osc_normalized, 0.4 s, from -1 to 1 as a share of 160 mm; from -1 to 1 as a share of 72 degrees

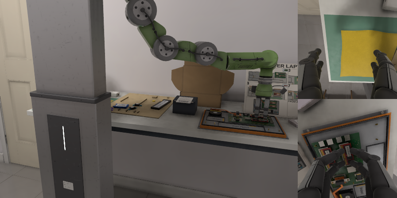R 350 -701 853, -4 -1 -100, -99 16 3, 12, tips 18 -14 147, 18 14 147, -18 14 147, -18 -13 147. L 406 385 936, 0 0 -100, 5 -100 0, 126, tips 18 74 147, 18 -74 147, -18 -74 147, -18 74 147. Base. Camera -844 -563 1220, 91 32 -26, 33 -94 1

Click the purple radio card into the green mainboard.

[0.184, 0.347, 0.189, 0.000, 0.000, 0.000, 0.80, 0.000, 0.000, 0.000, 0.000, 0.000, 0.000, 0.000, 0.000, 0.000, 0.000, 0.000, 0.000, 0.001, -0.003, 0.001, 0.000, 0.000, 0.000, -1.00, 0.000, 0.000, 0.000, 0.000, 0.000, 0.000, 0.000, 0.000, 0.000, 0.000, 0.000, 0.000, 0.000, 0.000, 0.000]
